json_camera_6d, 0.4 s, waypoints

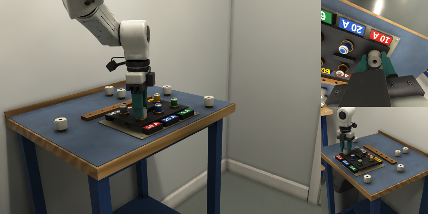R -59 10 946, 4 95 32, -21 32 -92, 36. Base. Camera 373, -3 -95 -32
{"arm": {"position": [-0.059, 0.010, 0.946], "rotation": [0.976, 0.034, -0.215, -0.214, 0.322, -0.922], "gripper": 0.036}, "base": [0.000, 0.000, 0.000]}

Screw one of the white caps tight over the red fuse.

{"arm": {"position": [-0.060, 0.010, 0.945], "rotation": [0.755, 0.185, -0.629, -0.655, 0.265, -0.708], "gripper": 0.051}, "base": [0.000, 0.000, 0.000]}
